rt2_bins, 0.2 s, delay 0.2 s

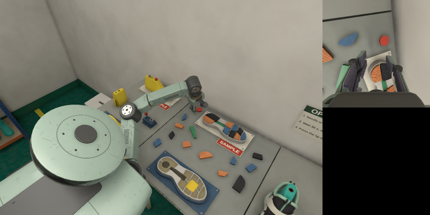R 826 49 88, 35 2 -94, 92 -21 33, 51. Base. Camera 56 -383 916, 52 50 -69, 67 -74 -3

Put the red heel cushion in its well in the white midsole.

0 134 131 126 126 126 135 148 128 128 128
